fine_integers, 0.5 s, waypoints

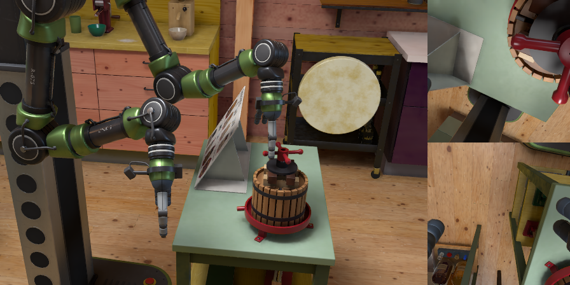R 337 -300 187, 0 0 -100, -27 96 0, 106, tips 0 -62 145, 12 61 146, -12 61 147. L 549 28 262, -7 25 -97, 29 -92 -26, 126, tips 0 77 145, 12 -74 147, -12 -74 147. Base. Camera 606 -1233 856, -14 89 -44, 99 17 2
33692,-30023,18674,-4200,31128,-2,10639,0,-6240,14521,1151,6134,14633,-1152,6085,14669,54940,2793,26154,-28507,-4311,491,12610,0,7723,14468,1152,-7436,14687,-1152,-7384,14690,0,0,0

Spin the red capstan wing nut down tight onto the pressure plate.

33728,-29941,18688,-4238,31124,-75,10713,0,-6267,14515,1151,6102,14618,-1152,6085,14664,58932,8276,25921,-28483,-4291,580,12610,0,7550,14536,1151,-7393,14610,-1152,-7419,14676,-7,11,1
